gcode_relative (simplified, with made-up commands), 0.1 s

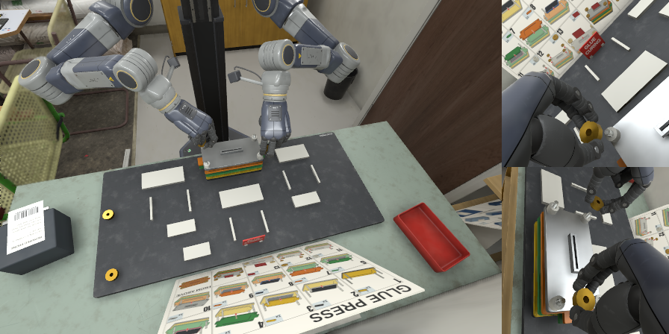R 435 -85 132, 0 0 -100, 51 86 0, 17, tips 15 31 123, 24 60 125, 6 65 125, -10 43 56, -22 42 51. L 500 87 132, 0 0 -100, -98 21 0, 19, tips 17 -29 124, 24 -62 126, 6 -64 125, -10 -43 55, -22 -42 51. Base. Camera 870 -79 654, -51 18 -84, 25 97 5

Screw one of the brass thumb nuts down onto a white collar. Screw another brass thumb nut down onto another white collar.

T1 G91 G1 X-2.9 Y0.8 Z-1.4 A0.0 B0.0 C0.0 S2.6
T2 G91 G1 X-0.2 Y-1.8 Z-1.9 A0.0 B0.0 C0.0 S3.4
